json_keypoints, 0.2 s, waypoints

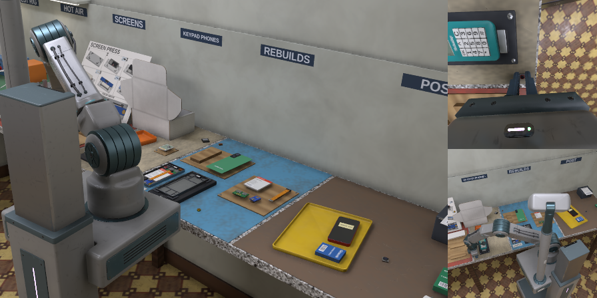R 341 496 14, 1 -1 -100, -100 8 -1, 12. Base. Camera -773 -832 771, 78 48 -40, 54 -84 3
{"arm": {"points": [339.7, 497.3, 134.5, 357.1, 495.0, 14.7, 325.4, 497.4, 14.3]}, "base": [0.0, 0.0, 0.000]}

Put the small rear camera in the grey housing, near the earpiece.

{"arm": {"points": [339.3, 496.8, 148.2, 355.6, 494.7, 28.4, 326.4, 496.9, 28.0]}}
